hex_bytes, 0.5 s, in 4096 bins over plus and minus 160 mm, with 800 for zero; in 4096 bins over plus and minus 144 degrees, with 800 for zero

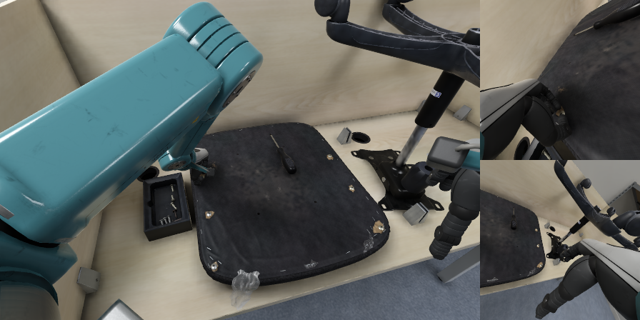R 253 251 174, 0 100 0, 51 0 86, 96, tips 15 -12 123, 21 106 124, 4 106 125. L -116 531 486, 0 100 0, -16 0 -99, 6, tips 18 -32 106, 18 -62 107, 7 -43 74. Camera 597, 0 69 73, 100 0 0

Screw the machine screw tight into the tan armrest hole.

8008008008008008000008008008008008008008008008007FB80780A7FC7FC795FFF7FF7CA7FD80583A7FC800800800
